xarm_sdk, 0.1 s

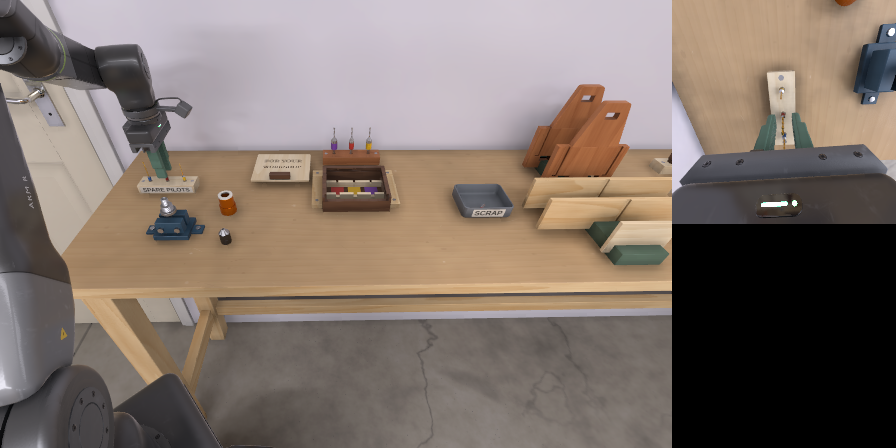R 576 -315 916, 0 0 -100, -78 63 0, 22. Base. Camera -192 -136 1362, 54 -51 -67, -68 -73 1
arm.set_servo_cartesian([575.6, -314.9, 915.8, 179.8, 0.1, -128.9])
arm.set_gripper_position(171)
base.move(0.0, 0.0, 0.0)

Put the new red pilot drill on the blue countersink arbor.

arm.set_servo_cartesian([576.2, -314.4, 900.5, 179.9, 0.1, -128.9])
base.move(0.1, 0.0, 0.0)
